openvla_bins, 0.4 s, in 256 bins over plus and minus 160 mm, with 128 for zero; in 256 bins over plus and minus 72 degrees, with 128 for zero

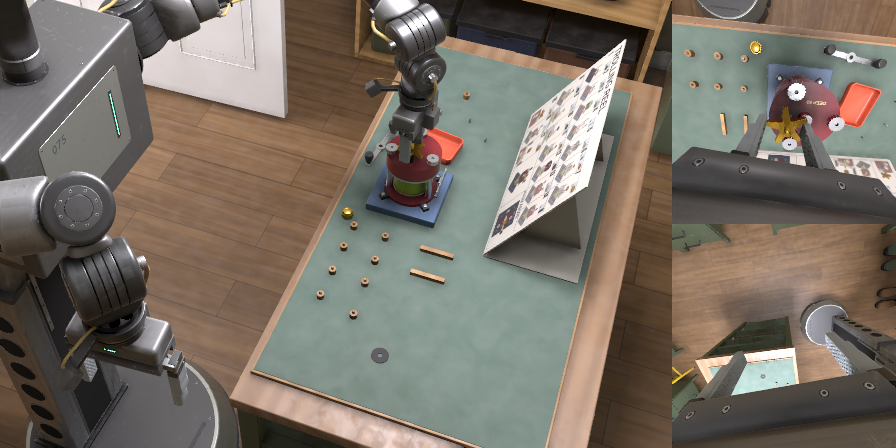R -248 194 1096, -2 66 75, -96 -22 17, 110. L 148 -151 1765, -1 65 76, 48 -66 58, 47. Base. Camera 1418, 2 -65 -76

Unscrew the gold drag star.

128 128 128 128 128 128 255 130 128 128 129 71 61 90 128 128 128
